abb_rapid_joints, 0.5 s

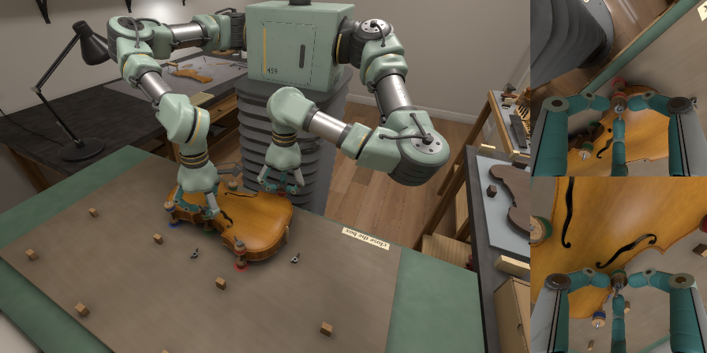R joints 96 11 -115 87 -105 79 -135, 511 -23 917, 0 0 -100, 99 11 0, 29, tips 0 -22 132, 20 12 132, -20 11 133. L joints 66 32 -80 132 -151 126 130, 343 111 917, 0 0 -100, 20 98 0, 29, tips 0 22 132, 20 -11 133, -20 -11 133. Torso joints 412. Base. Camera 850 332 1392, -69 -37 -62, -47 88 0
T_ROB_R: MoveAbsJ [96.0,11.2,-115.1,87.3,-105.0,78.5,-135.3], vmax, fine, tool0;
T_ROB_R: g_MoveTo 29.0;
T_ROB_R: Set_thumb [0.0,-21.9,132.4];
T_ROB_R: Set_index [19.6,11.5,132.3];
T_ROB_R: Set_middle [-19.8,11.2,132.5];
T_ROB_L: MoveAbsJ [66.3,32.3,-79.8,132.0,-151.4,125.9,130.2], vmax, fine, tool0;
T_ROB_L: g_MoveTo 28.9;
T_ROB_L: Set_thumb [0.0,22.1,132.4];
T_ROB_L: Set_index [19.6,-11.0,132.6];
T_ROB_L: Set_middle [-19.9,-11.1,132.8];
Set_torso [412.4];
Set_base [0.0,0.0,0.0];

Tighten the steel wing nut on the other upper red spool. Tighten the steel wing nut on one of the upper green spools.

T_ROB_R: MoveAbsJ [95.8,11.2,-115.0,87.2,-105.2,78.7,-133.3], vmax, fine, tool0;
T_ROB_R: g_MoveTo 19.6;
T_ROB_R: Set_thumb [0.0,-16.0,132.5];
T_ROB_R: Set_index [12.4,6.9,132.3];
T_ROB_R: Set_middle [-19.2,10.6,132.7];
T_ROB_L: MoveAbsJ [66.4,32.4,-80.2,131.9,-151.1,125.2,128.7], vmax, fine, tool0;
T_ROB_L: g_MoveTo 19.9;
T_ROB_L: Set_thumb [0.0,16.2,132.5];
T_ROB_L: Set_index [12.4,-7.3,132.6];
T_ROB_L: Set_middle [-18.9,-11.1,132.8];
